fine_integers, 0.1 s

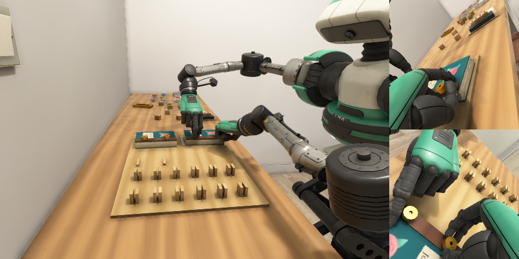R 527 -217 54, 1 -1 -100, -11 99 -1, 13, tips 14 33 125, 23 61 125, 7 61 126, -10 43 56, -22 42 51. L 423 -180 16, 16 -32 -93, -44 82 -36, 0, tips 33 -78 95, 29 -111 121, 5 -40 64, -10 -37 58, -22 -38 54. Base. Camera 626 559 330, -12 -94 -32, -99 11 3
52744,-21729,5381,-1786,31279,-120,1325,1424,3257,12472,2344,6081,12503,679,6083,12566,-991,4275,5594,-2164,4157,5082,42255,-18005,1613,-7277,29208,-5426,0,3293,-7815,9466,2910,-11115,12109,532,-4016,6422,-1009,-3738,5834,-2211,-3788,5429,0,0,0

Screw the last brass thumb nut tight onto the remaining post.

52833,-21789,5461,5360,30809,-100,9,1628,4859,11974,2231,5379,12302,632,5307,12255,-1004,4302,5583,-2124,4158,5075,42244,-18010,1239,-7296,29280,-5141,0,3358,-7802,9477,2922,-10642,12289,527,-4011,6442,-1013,-3758,5823,-2187,-3791,5431,6,-2,-1
